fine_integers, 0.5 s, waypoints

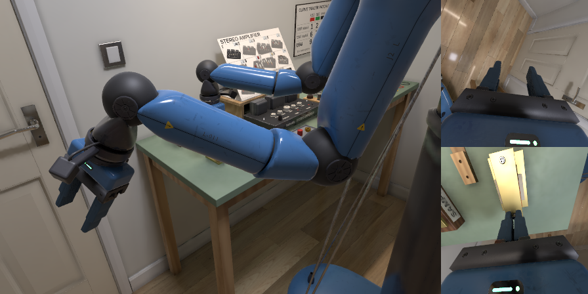R 526 -175 103, 0 0 -100, -83 56 0, 8. L 570 404 236, 54 20 -82, 84 -25 49, 54. Base. Camera 211 691 538, 28 -84 -47, -96 -28 -7
52600,-17453,10303,-14736,27738,24,792,56991,40355,23633,21800,17970,8444,5441,0,0,0

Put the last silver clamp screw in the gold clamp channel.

52645,-17453,10066,-14758,27779,-88,0,57035,40397,23608,21800,17971,8443,5441,-5,-23,-1
